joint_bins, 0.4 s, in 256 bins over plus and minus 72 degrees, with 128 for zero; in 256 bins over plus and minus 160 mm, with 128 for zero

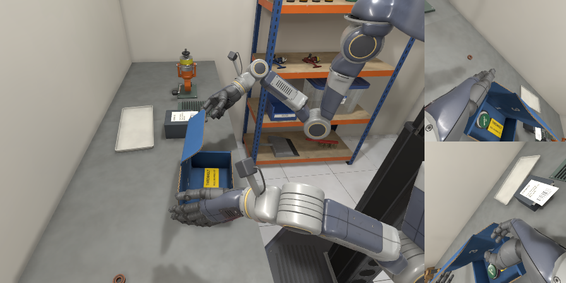R joints 21 12 -5 109 43 -79 65, 517 -148 202, 31 91 -27, 76 -40 -51, 31, tips 21 26 125, 24 74 126, 6 71 126, -10 40 66, -21 39 59. L joints 60 18 -52 110 49 -70 73, 517 144 204, 31 -91 -26, -77 -40 50, 29, tips 55 -104 74, 27 -143 97, 4 -153 102, -18 -144 97, -40 -123 85. Torso joints 607. Base. Camera 494 525 616, 2 -79 -61, -100 -3 1

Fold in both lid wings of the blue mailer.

128 128 128 128 128 128 128 79 146 182 90 130 171 109 127 186 109 122 207 156 113 190 153 128 128 128 128 128 128 128 77 128 128 128 128 128 128 128 128 128 128 128 128 128 128 128 128 128 128 128
